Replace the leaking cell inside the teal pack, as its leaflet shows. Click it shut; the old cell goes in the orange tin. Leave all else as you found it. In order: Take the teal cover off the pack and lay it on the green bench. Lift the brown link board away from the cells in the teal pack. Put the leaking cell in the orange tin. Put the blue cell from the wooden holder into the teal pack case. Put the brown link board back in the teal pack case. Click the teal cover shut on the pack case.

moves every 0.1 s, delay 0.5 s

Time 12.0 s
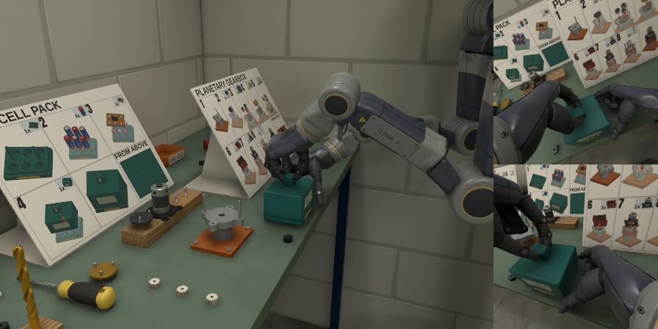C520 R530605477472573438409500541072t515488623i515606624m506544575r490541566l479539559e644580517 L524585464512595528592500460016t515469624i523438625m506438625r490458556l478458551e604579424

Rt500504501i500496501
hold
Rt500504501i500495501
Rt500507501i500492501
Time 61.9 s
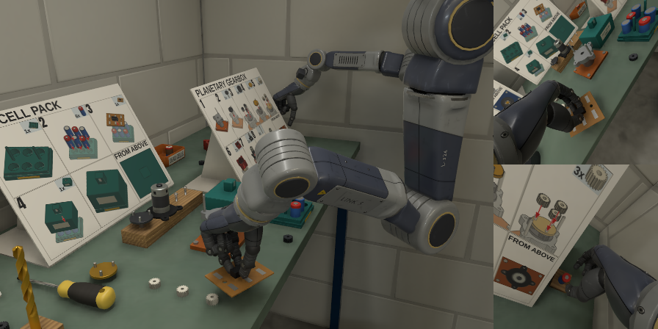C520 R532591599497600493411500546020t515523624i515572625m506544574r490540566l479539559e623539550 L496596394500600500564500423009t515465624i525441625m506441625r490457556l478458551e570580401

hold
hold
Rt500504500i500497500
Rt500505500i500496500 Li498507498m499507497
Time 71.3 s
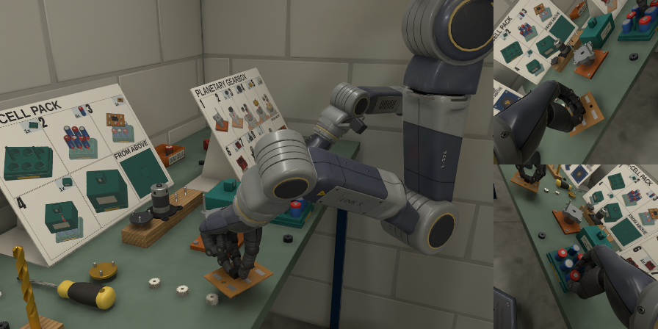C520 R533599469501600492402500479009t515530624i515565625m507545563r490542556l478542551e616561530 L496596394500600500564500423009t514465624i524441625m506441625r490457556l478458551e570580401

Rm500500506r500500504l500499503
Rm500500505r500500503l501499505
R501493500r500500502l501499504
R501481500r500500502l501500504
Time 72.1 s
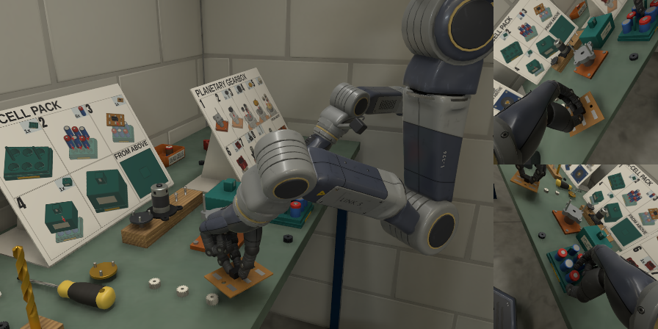C520 R532598469501600492402499479021t515522624i515572625m507543573r490540563l479539558e616561531 L496596394500600500564500423009t514465624i524441625m506441625r490457556l478458551e570580401

R522486540494515499500e542503507 L505476509499498501500
R524490543493516499500e547505502 L510479524499495501500
R524491542494516500500e545504499 L515487536500494501500
R523491540495515500500 L518494542500492500500
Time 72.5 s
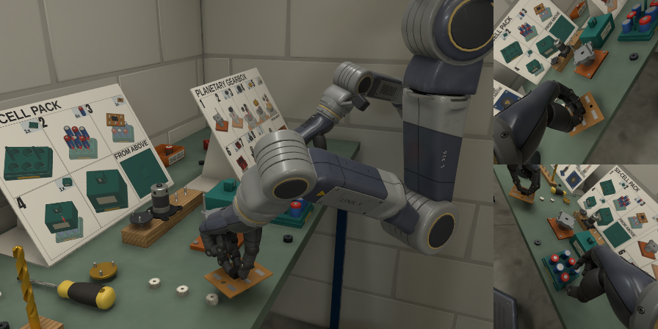C520 R535585473500600491401499484021t515522624i515572625m507543574r490540565l479539560e616558534 L496595394500600500564500423009t514465624i524441625m506441625r490457556l478458551e569580401

R519493532496512499500 L518498545500491500500
R513495523497509499500 L518500545501491500500
R507497513498505499500 L518500545501491500500
L518500545500491500500
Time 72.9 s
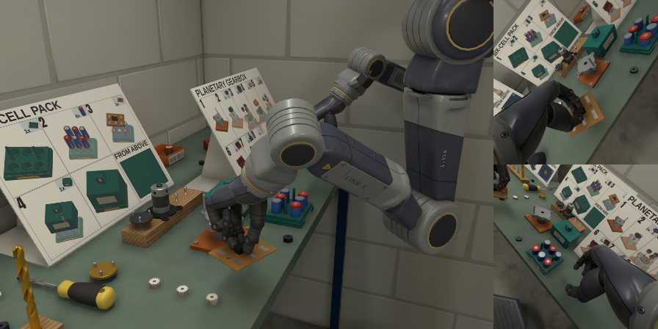C520 R544579491497598481400498509021t515522624i515572625m507543574r490540566l479539560e636560535 L500587403498600499568500427009t515465624i524441625m506441625r490457556l478458551e575580401

R501500501 L518500545500491500500
L518500545501491501500
L518499545501491501500
L518499545501491500500
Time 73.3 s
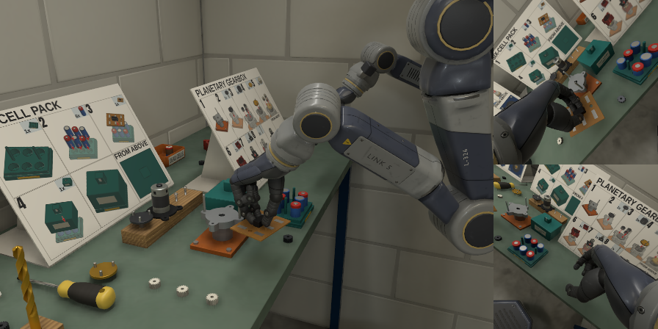C520 R551577502494597476403500523021t515522624i515572625m507543574r490540566l479539560e646560532 L508587423499600498578500437009t515465624i524441625m506441625r490457556l478458551e590577396

L517499544501491500500
L517500542500492500500
L514502534500493500500
L509506522501495500500
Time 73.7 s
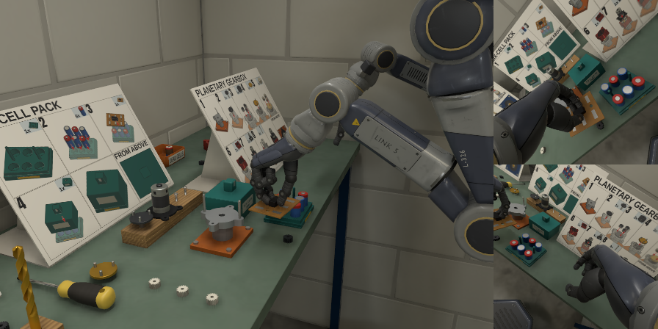C520 R551577502495597476403501523021t515522624i515572625m507543574r490540566l479539560e646560533 L515587441499600498585500447009t515465624i524441625m506441625r490457556l478458551e592576390

L505506511501498499500
L503503503
hold
L500500498500500500500
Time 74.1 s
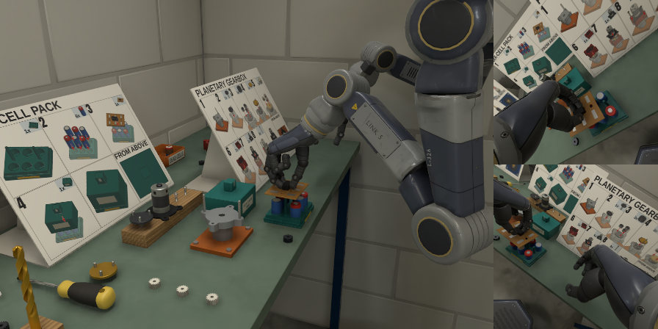C520 R551577503495597477403501523021t515522624i515572625m507543574r490540566l479539560e646560533 L523587460498600498591501458009t515465624i524441625m506441625r490457556l478458551e579579391

hold
hold
R500499499
hold
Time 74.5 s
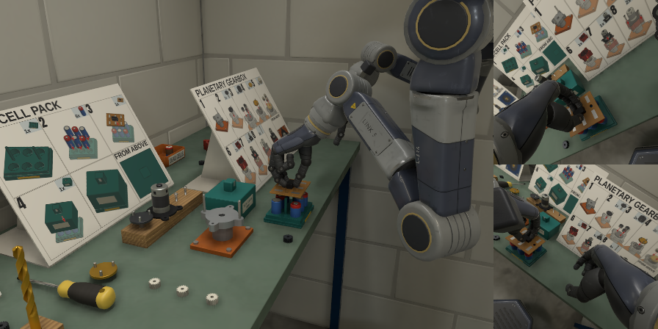C520 R551577502495597477403500523021t515522624i515572625m507543574r490540566l479539560e646560533 L525589465499600499592500461009t515465624i524441625m506441625r490457556l478458551e574580393

hold
hold
hold
hold
R500500498 L500500499
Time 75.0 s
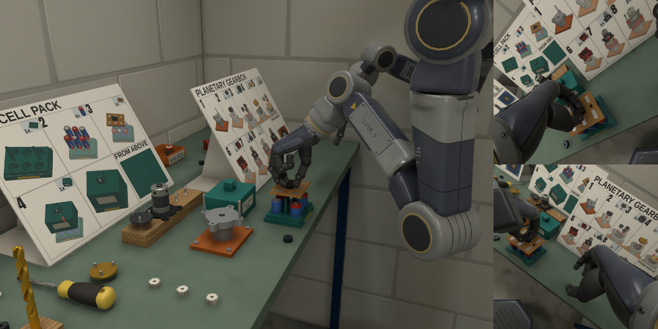C520 R551577502495597477403500523021t515522624i515572625m507543574r490540566l479539560e646560533 L525589465499600499592500461009t515465624i524441625m506441625r490457556l478458551e574580393

Lt501484495
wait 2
L500501499
L500503499500501500500
L500504499
L501505499
L501505499
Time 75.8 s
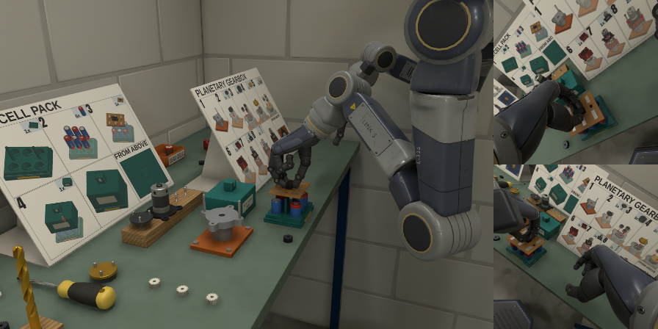C520 R550577502495597477403501523021t515522624i515572625m507543574r490540566l479539560e646560533 L525589465499600499592500461009t514465624i524441625m506441625r490457556l478458551e574580393

L500504499500500500500
L500505499
L501505499
L501504499
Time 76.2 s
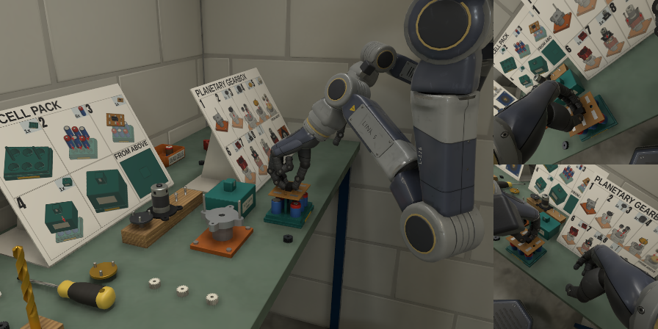C520 R550577502495597477403501523021t515522624i515572625m507543574r490540566l479539560e646560533 L524590465499600498592500460009t514465624i524442625m506441625r490457556l478458551e575580393

hold
hold
hold
hold
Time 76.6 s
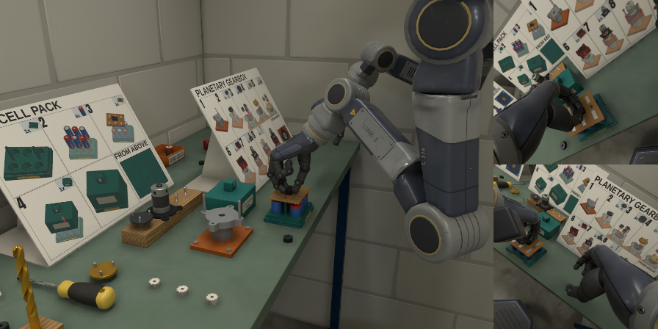C520 R551577502495597477403500523021t515522624i515572625m507543574r490540566l479539560e646560533 L524593464499600498592500460009t514465624i524442625m506441625r490457556l478458551e577579392

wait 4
Lt501492498i499504499m500504499
Lt501500500i500501500m500501500
Lt500502500i500499500m500499500
Lt500503500i500497500m500497500
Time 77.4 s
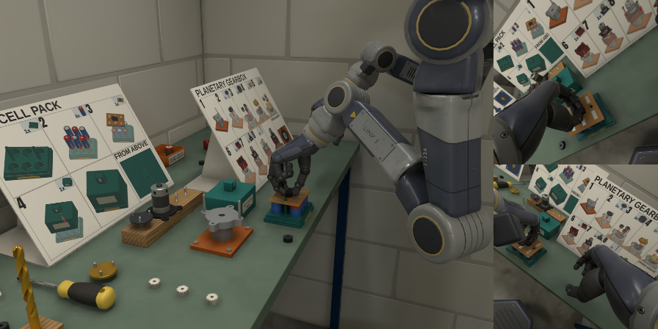C520 R551577502495597477403500523021t515522624i515572625m507543574r490540566l479539560e646560533 L525594464499600498592500460011t514466625i524441626m506440626r490457556l478458551e577579391

Lt500503500i500496500m500496500
Lt500508500i500492500m500492500r500501502l500501501
Lt501514500i500489500m500490500r500503503l500502505
Lt501514500i500490500r500501505l500501504
Lt501511499i500492500r500501503l501502504
Lt501507499r500499504l501501504
Lt500499500r500501505l501501504
Lt500496501r500501505
